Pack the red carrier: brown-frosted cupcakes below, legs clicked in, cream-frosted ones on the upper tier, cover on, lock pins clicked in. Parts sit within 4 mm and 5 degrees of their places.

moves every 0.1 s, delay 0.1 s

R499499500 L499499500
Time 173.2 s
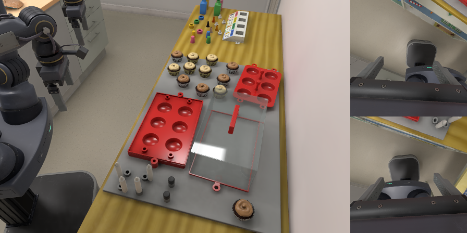C546 R419628395500600500512500401110e363571340 L413623476500600500512500401110e336572487

B502502498
B509508491
R499500500 B518516482
L501501501 B528524474
B536530467
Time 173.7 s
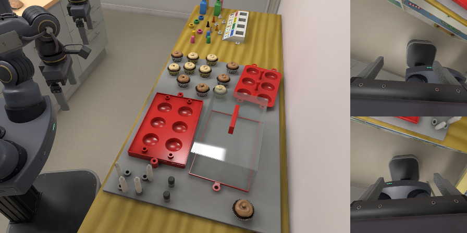C546 R423628396500600500509500400110e364571343 L419623478500600500509500400110e341572490

R501500501 B542535460
B546538456
B551541453
B552542451
B553543450
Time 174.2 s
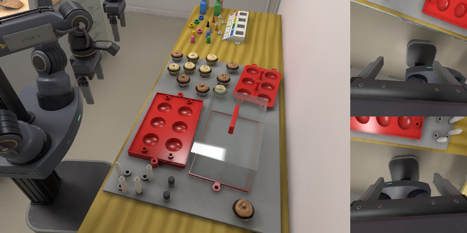C546 R442628403500600500493500400110e375571358 L451623484500600500493500400110e373572507

B549540454
B546537457
B539532463
B532527469
B523520477
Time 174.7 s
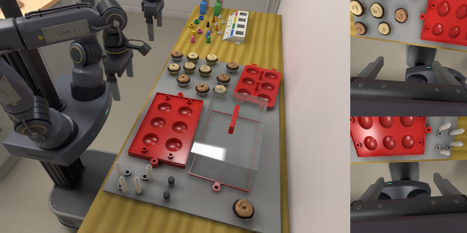C546 R463628406500600500478500403110e390571373 L485623485500600500478500403110e413572521

B514513486
hold
hold
hold
hold
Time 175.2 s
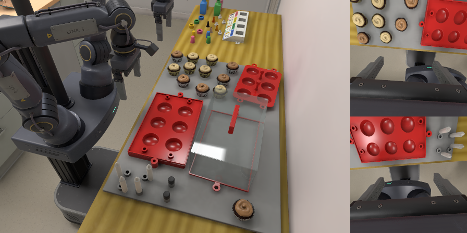C546 R467628407500600500474500403110e394571377 L491623485500600500474500403110e424572524

hold
hold
hold
R498499499 L499500500
R498500494 L502505501
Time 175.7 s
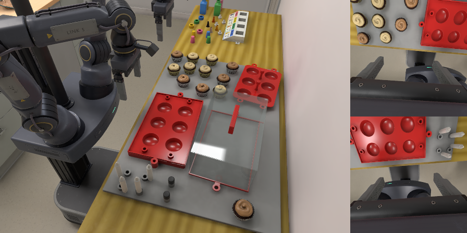C546 R467628407500600500474500403110e394571377 L492623485500600500474500403110e424572523

R496501486 L506513502
R494503472 L512525503500501500500
R491504460 L517535505500503500469
R489504452 L521542506500504500500
R488505448 L523547507500505499500
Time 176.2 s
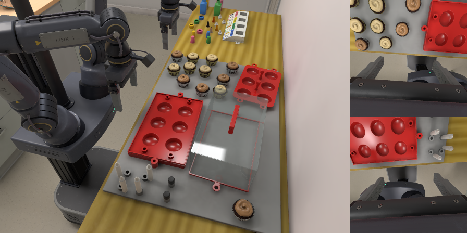C546 R464630393500600500474500403110e390571375 L498635487499600500472500404110e427572522

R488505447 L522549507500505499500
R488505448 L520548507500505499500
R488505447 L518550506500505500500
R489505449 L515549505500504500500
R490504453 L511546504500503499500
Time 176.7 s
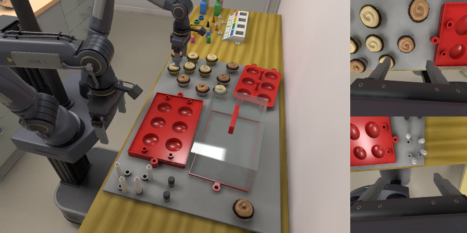C546 R459633365500600500475500403110e381572372 L509662490499600500463500407079e440574517

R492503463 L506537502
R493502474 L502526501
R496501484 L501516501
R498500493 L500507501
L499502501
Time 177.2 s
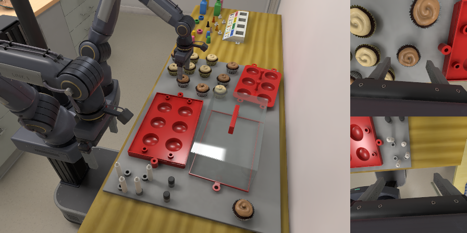C546 R456634350500600500475500403110e381572372 L512677491500600500461500408079e449578514

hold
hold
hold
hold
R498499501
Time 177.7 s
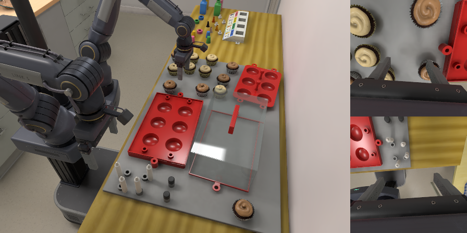C546 R456634350500600500474500403110e381572372 L512678491500600500461500408079e450578514

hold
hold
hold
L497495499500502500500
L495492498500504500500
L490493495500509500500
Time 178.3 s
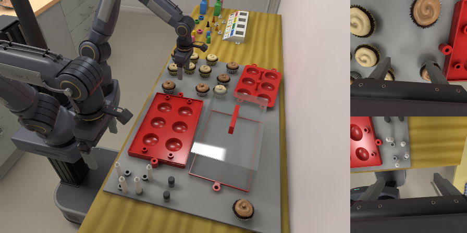C546 R456634350500600500474500403110e381572372 L512677490500600500460500408079e449578515

L486495492500513500500
L484498489500516500500
L483500488500517500500
L483502489500518500500
L484502490500518500500
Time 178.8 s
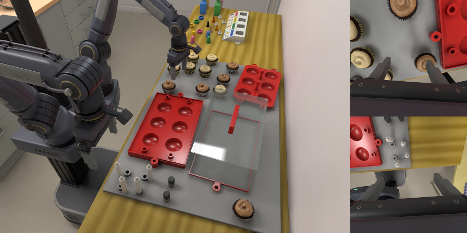C546 R456634350500600500474500403110e381572372 L505675486500600500440500420079e445576516

L484503491500518500500
L484503490500518500500
L485502491500515500500
L487502492499512500500
L490502494499509501500
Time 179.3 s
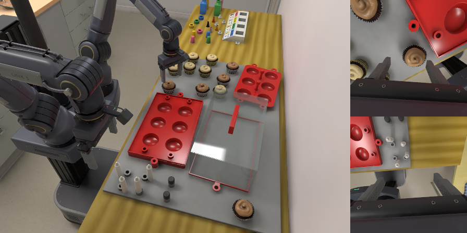C546 R456634350500600500474500403110e381572372 L497677481500600500418501442079e442575516

L494501497500506501500
L497500499
hold
hold
L499506500
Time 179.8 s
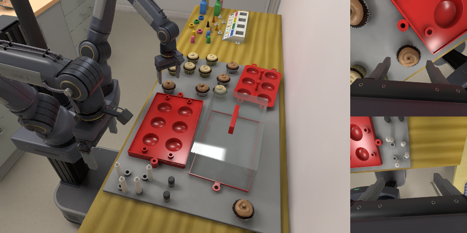C546 R456634350500600500474500403110e381572372 L495678479500600500413500451079e442575516

L499514500
L499521500
L499524500
L499520500500500499500
L499512501
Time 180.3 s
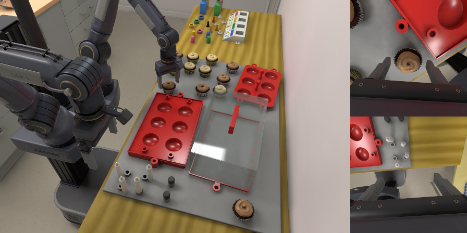C546 R456634350500600500474500403110e381572372 L495686479499600500413499451079e447577514

L499505501
hold
L499500500
L499500500500500500480
hold
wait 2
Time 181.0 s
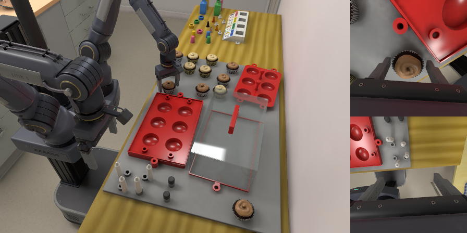C546 R456634350500600500474500403110e381572372 L495689479500600500413500451079e449577514

hold
hold
L499499500500500500497
hold
L499498500
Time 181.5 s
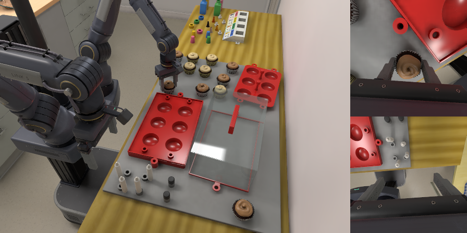C546 R456634350500600500474500403110e381572372 L495689479500600500413500451057e449577514

L499493501
L499485499
L499472494
L498463485500500500503
L496466470
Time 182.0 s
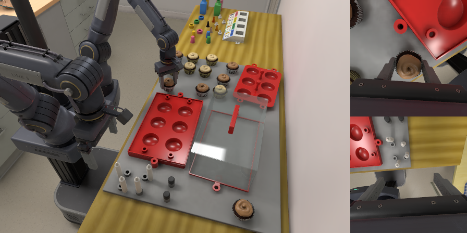C546 R456634350500600500474500403110e381572372 L495683478500600500413500450057e445576515

L494476456
L494489448
L494499447
L494509454499499500497
L495515466
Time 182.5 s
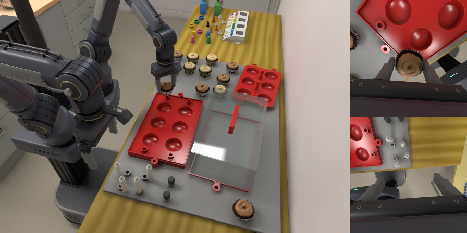C546 R456634350500600500474500403110e381572372 L492673455500600501413500451060e448576507

L497516479499500500508
L498513491
L499506499
L499502501
hold
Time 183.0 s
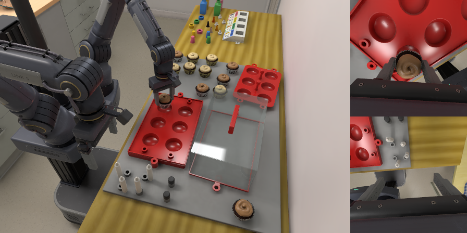C546 R456634350500600500474500403110e381572372 L491680445500600500413500450058e454578499

R499499501
hold
hold
L499505502
L499511503
L499516503501500499500
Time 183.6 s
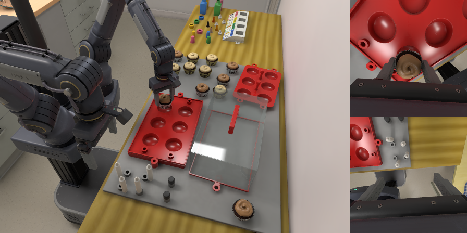C546 R455634350500600500474500403110e381572372 L491682445500600500413500450058e454578499

L500516502
L499513501500500500500
L499508500500500500517
L499503500500500500500
hold
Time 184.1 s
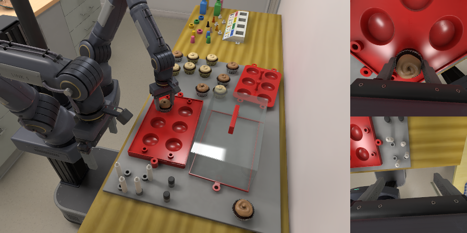C546 R456634350500600500474500403110e381572372 L491688446500600501413500450058e457580496

L499500501
hold
hold
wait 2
L499494501
L500486501
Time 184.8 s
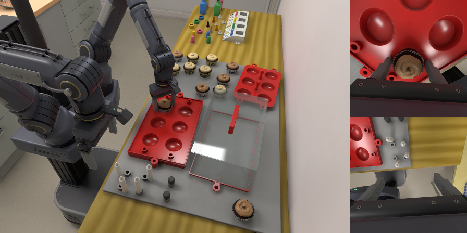C546 R455634350500600500474500403110e381572372 L491688446500600501413500450075e457580496

L502474502
L506466505
L516468512500499500500
L528475520500497500504
L537488526500496500500
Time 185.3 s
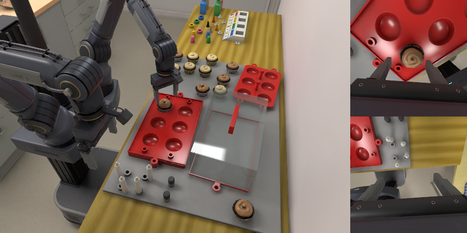C546 R455634350500600500474500403110e381572372 L494676448500600500414500450075e453578501

L541498528500496500500
L541505529500496500500
L541506529500496500500
L541507529500496500500
L539507527500496499500
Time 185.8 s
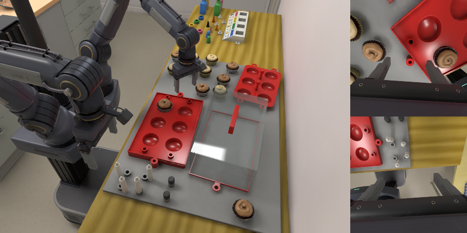C546 R456634350500600500474500403110e380572372 L516674462500600500417500444079e459582504

L535506525500497499500
L528504520
L519503514500499500500
L511501508
L505500504
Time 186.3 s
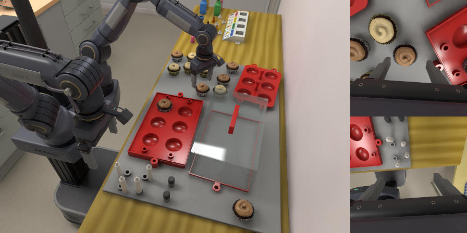C546 R456634350500600500474500403110e380572372 L533677473499600500420500440079e468588505

hold
hold
hold
hold
L499506500
L499514499
